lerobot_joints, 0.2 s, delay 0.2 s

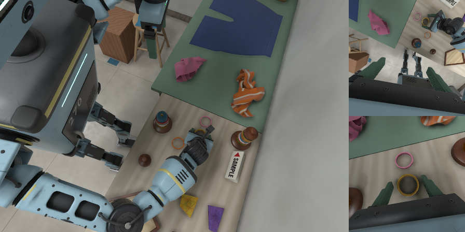R joints 79 17 -86 73 -96 42 -29, 540 44 829, 14 62 -77, 98 -22 0, 75. L joints 127 36 -64 114 -58 115 -91, 331 156 1258, 0 0 -100, 0 -100 0, 110. Torso joints 475. Base. Camera 434 -230 1641, -4 39 -92, 98 18 4
{"right_j1.pos": 79.5, "right_j2.pos": 17.1, "right_j3.pos": -86.0, "right_j4.pos": 73.0, "right_j5.pos": -95.7, "right_j6.pos": 42.4, "right_j7.pos": -29.5, "right_grip.pos": 68, "left_j1.pos": 126.6, "left_j2.pos": 36.3, "left_j3.pos": -64.3, "left_j4.pos": 114.4, "left_j5.pos": -57.7, "left_j6.pos": 115.1, "left_j7.pos": -90.9, "left_grip.pos": 100, "t1.pos": 474.7, "forward.pos": 0.0, "left.pos": 0.0, "turn_left.pos": 0.0}

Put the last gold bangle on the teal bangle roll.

{"right_j1.pos": 78.6, "right_j2.pos": 16.6, "right_j3.pos": -86.0, "right_j4.pos": 71.6, "right_j5.pos": -95.6, "right_j6.pos": 41.7, "right_j7.pos": -30.7, "right_grip.pos": 68, "left_j1.pos": 126.6, "left_j2.pos": 36.3, "left_j3.pos": -64.3, "left_j4.pos": 114.4, "left_j5.pos": -57.6, "left_j6.pos": 115.1, "left_j7.pos": -90.9, "left_grip.pos": 100, "t1.pos": 474.8, "forward.pos": 0.0, "left.pos": 0.1, "turn_left.pos": 0.0}
